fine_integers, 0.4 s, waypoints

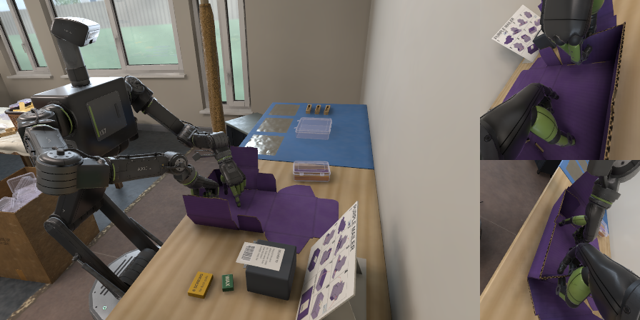R 498 -96 56, 20 -21 -96, 27 95 -15, 0, tips 11 35 106, 20 49 106, 7 45 63, -10 43 55, -22 42 51. L 535 40 16, 0 0 -100, -74 67 0, 58, tips 15 2 125, 14 -98 125, 6 -44 74, -10 -40 66, -22 -39 60. Base. Camera 904 -820 658, -31 83 -46, 95 31 -8
49820,-9605,5624,3774,28787,-2687,0,1135,3549,10590,1970,4878,10642,654,4481,6270,-1007,4321,5550,-2191,4175,5095,53544,3993,1573,-12795,28686,57,5778,1525,213,12480,1435,-9777,12550,640,-4354,7396,-960,-4040,6600,-2166,-3929,5983,0,0,0

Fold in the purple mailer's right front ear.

50170,-9635,7002,3769,28721,-2731,0,1131,3389,10598,1968,5074,10783,650,4453,6361,-1039,4267,5562,-2132,4110,5105,53103,4140,-153,-12686,28811,37,4278,1521,-904,12536,1756,-9009,12627,642,-4358,7342,-960,-4041,6525,-2138,-3931,5895,-10,5,6
